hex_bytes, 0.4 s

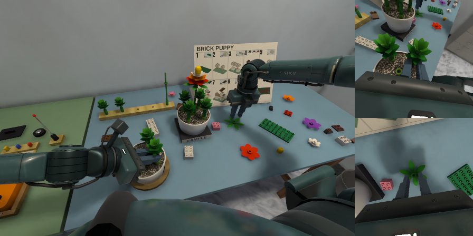R 258 451 472, 0 100 0, 98 0 17, 24. L -67 387 230, 66 61 45, 57 -1 -82, 12. Base. Head -19 45. Camera 499, 0 71 71, 100 0 0

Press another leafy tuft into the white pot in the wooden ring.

800800800800800800C7576E7FE869800800800FFF800800800800800
